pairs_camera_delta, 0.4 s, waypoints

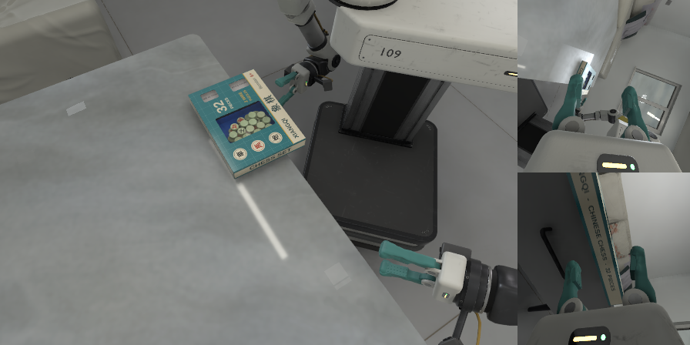R 57 -212 896, -72 61 -33, -1 -49 -87, 72. L 193 130 491, -86 -19 47, -29 -58 -76, 57. Camera 696, 0 -49 -87

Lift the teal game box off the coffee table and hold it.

R: position x=-26 y=+22 z=-11 rotation rx=+0.0 ry=-0.3 rz=-0.7 grip=-15 | L: position x=+0 y=+0 z=+0
